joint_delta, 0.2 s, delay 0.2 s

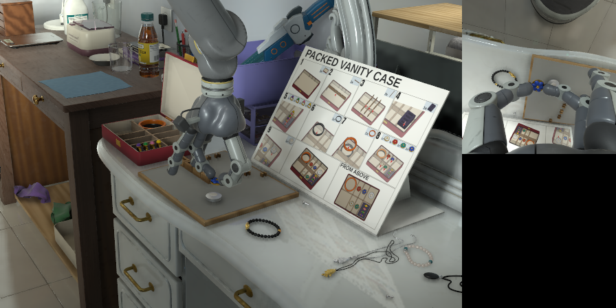R joints 22 35 27 112 -37 45 -99, 562 0 82, 0 0 -100, -31 95 0, 17, tips 0 -23 158, 30 100 174, 0 17 160, -30 100 174. Torso joints 743. Camera 101 -1038 613, 39 83 -39, 91 -42 2

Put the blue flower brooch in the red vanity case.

R439515511475510516555485t500504498i500500500m500495497r500500500
